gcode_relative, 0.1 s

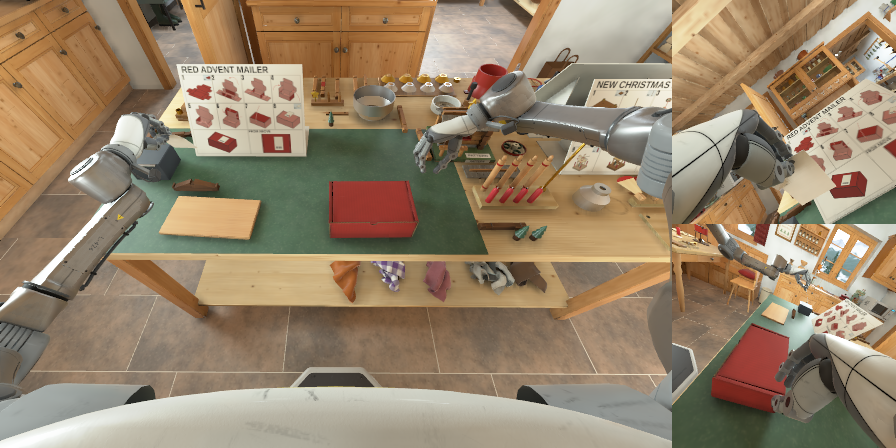R 674 -261 928, -19 12 -97, 18 98 9, 20, tips 16 33 134, 25 69 136, 6 69 135, -11 70 132. L 744 474 983, 75 0 -67, -67 0 -75, 0, tips 18 -46 133, 25 -57 135, 6 -58 135, -11 -50 130. Base. Head 0 54. Camera 129 1 1427, 58 0 -82, 0 -100 0

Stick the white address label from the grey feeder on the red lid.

T1 G91 G1 X0.2 Y-0.4 Z-0.2
T2 G91 G1 X-5.3 Y-23.1 Z-0.5 A-0.2 B-0.2 C0.1 S0.0
